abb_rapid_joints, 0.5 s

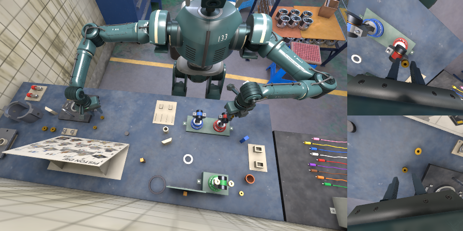R joints 66 88 -80 86 90 -76 -30, 365 -572 902, -1 -1 -100, 46 -89 0, 36. L joints 81 49 -76 126 90 -99 -83, 353 165 1001, -1 0 -100, -35 94 0, 28. Torso joints 418. Base. Camera 692 -55 1697, -41 -8 -91, -12 99 -4
T_ROB_R: MoveAbsJ [65.8,88.2,-80.1,86.0,89.8,-76.5,-29.6], vmax, fine, tool0;
T_ROB_R: g_MoveTo 35.9;
T_ROB_L: MoveAbsJ [80.9,48.7,-76.4,126.0,89.9,-99.0,-82.8], vmax, fine, tool0;
T_ROB_L: g_MoveTo 27.9;
Set_torso [417.8];
Set_base [0.0,0.0,0.0];

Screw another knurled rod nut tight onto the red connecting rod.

T_ROB_R: MoveAbsJ [65.6,88.2,-80.2,85.9,89.8,-76.2,-29.6], vmax, fine, tool0;
T_ROB_L: MoveAbsJ [80.0,48.5,-75.8,126.1,89.3,-99.5,-17.2], vmax, fine, tool0;
Set_torso [419.5];
